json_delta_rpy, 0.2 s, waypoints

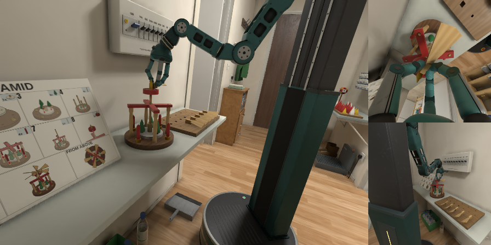R 565 -77 1013, 12 16 -98, -88 48 -3, 6, tips 0 -20 153, 6 3 152, -6 3 152. Base. Camera 605 722 1112, -20 -92 -32, -98 18 9

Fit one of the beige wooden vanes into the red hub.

{"arm": {"position": {"x": -1.8, "y": 2.4, "z": -0.1}, "rotation": {"roll": 0.0, "pitch": 0.0, "yaw": -1.5}, "grip": 0.00, "thumb": {"thumb_x": 0.0, "thumb_y": 12.5, "thumb_z": -4.9}, "index": {"index_x": -13.8, "index_y": -7.9, "index_z": -8.8}, "middle": {"middle_x": 12.9, "middle_y": -7.9, "middle_z": -8.8}}}
